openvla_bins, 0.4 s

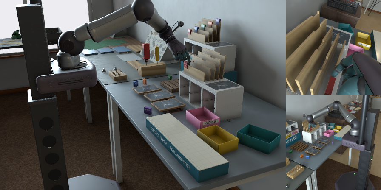R 235 -182 1584, 41 79 46, 36 33 -87, 26, tips 15 19 124, 15 75 125, 7 45 63, -10 43 56, -22 42 51. Base. Camera 630, -3 -93 -36

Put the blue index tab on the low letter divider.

128 124 126 128 128 128 76 128 128 128 128 128 128 128 127 134 128 127 133 128 127 132 128 128 128
